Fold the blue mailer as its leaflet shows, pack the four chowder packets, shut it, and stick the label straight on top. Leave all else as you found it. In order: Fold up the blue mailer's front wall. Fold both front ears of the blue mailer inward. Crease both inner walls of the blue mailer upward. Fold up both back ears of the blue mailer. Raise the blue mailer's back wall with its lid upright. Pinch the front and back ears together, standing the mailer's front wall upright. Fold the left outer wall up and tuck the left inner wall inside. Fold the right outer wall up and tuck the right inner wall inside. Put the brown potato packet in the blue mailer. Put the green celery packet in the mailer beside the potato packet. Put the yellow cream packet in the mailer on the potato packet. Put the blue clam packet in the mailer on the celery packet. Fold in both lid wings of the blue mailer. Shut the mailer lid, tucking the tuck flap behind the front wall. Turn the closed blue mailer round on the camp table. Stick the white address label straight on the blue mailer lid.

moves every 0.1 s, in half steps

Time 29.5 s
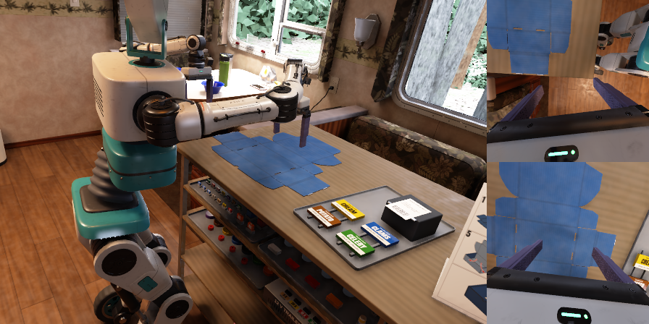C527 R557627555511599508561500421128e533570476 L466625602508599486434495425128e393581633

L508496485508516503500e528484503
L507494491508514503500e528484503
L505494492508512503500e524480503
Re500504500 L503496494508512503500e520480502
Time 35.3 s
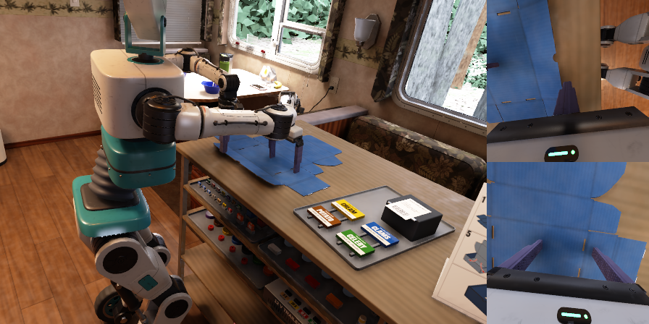C527 R557656558512599509561500421127e532585479 L496650558501600500421501438000e451579619

L487542525
L513518526
L526488523
L530464523500498500500
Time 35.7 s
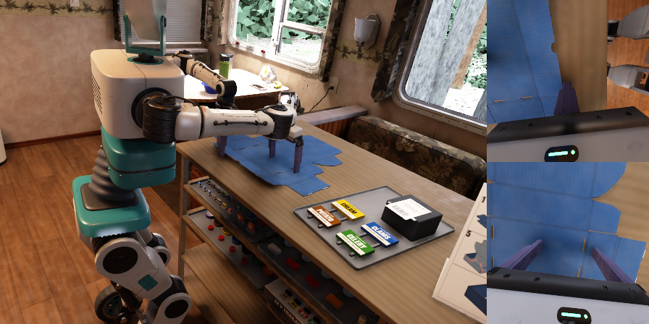C527 R557656558512599509561500421127e532585479 L495654563500600500421500438000e448582621

L541456531505490494500
L554460540507480491500e500470500
L560468543505470491500
L560480543505464492500
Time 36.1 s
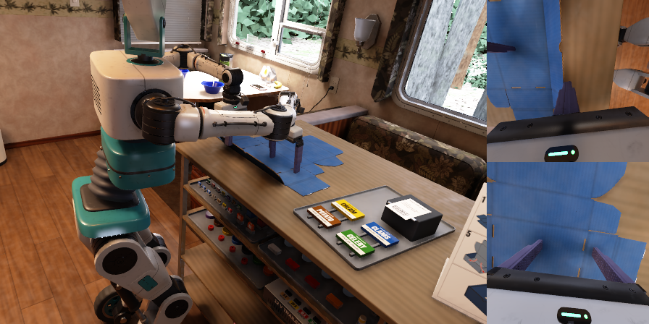C527 R558656558513599510560500420127e532585479 L503643569504600502430504429000e448576621

L554496540502460496500
L546502537500460498500
L542508535498460498500
L540514535500462498500
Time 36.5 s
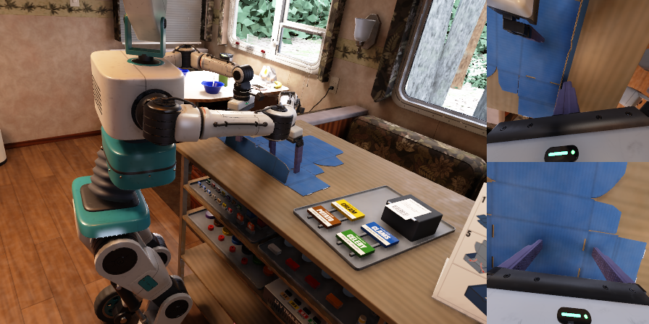C527 R558656558513599510560500420127e532585479 L513643576505600503453505412000e450576620

L535518532500468498500
L527520527500474498500
L522520521500482498500
L516522516502486500500
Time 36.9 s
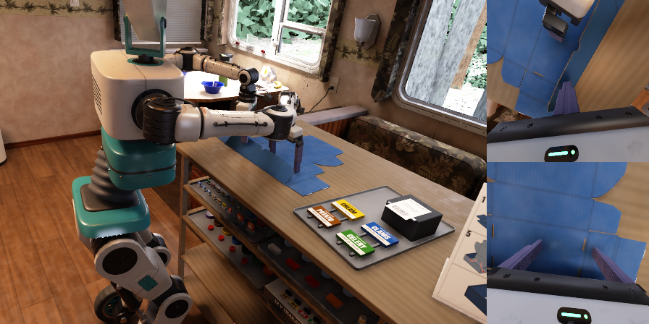C527 R558656558513599510560500420127e532585479 L518646580506600503470504405000e451578619

L515522514502488500500
L514524516502488500500
L514528516500488500500
L514528518500488500500e502504498
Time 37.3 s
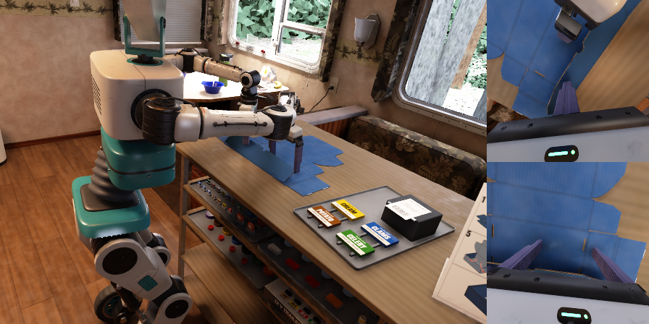C527 R558656558513599510560500420127e532585479 L519648581505600503478504403000e452579618

L512528517
L510522515502494498500
L499504506502490498500
L486484496502484500500
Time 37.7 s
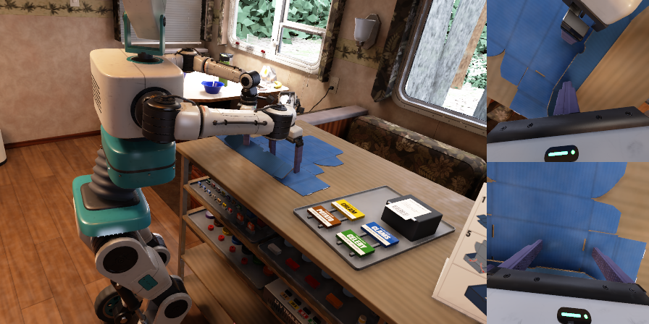C527 R558656558513599510560500420127e532585479 L520648581506600503482504402000e452579619

L466472480502476500500
L451472466500468500500
L448488460498464500500e487488507
L452506464498462500540e487494507
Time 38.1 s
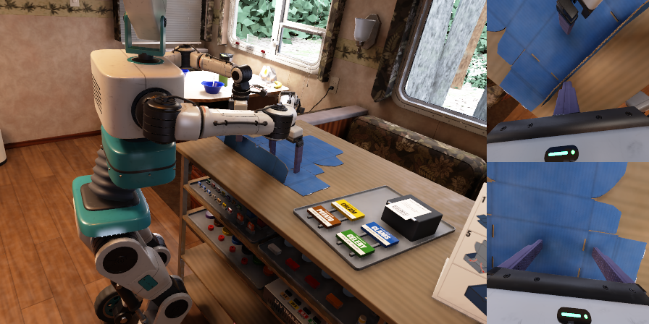C527 R558656558513599510560500420127e532585479 L510643574507600504504504400000e449576621

L456518483496462504540
L461522506493464505540
L467528524493466507540
L474526535493468507540
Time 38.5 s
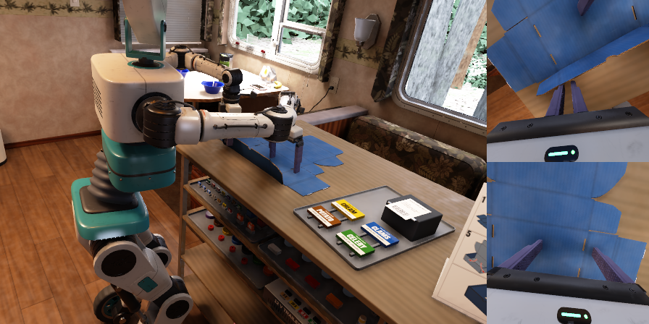C527 R558656558512599509560500420127e532586479 L501647574503600502531501405027e444578624

L480522532495476506540
L487516523498484504528
L495508511
hold
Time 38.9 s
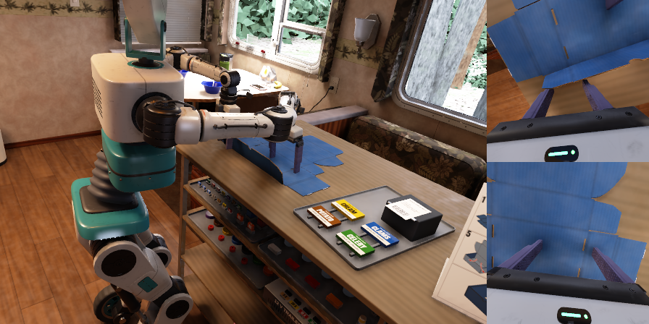C527 R558656558512599509560500420127e532586479 L497650579501600500544500410074e439580626

hold
hold
hold
L504504502
L504504500
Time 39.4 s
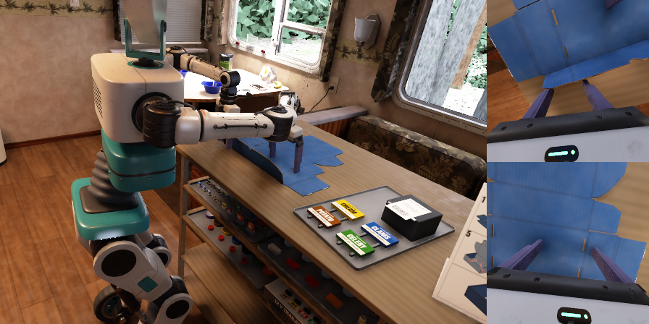C527 R558656558512599509560500420127e532586479 L497650579500600500544500410074e439580626

hold
hold
hold
L509504509498502500500
L516504516498506502500
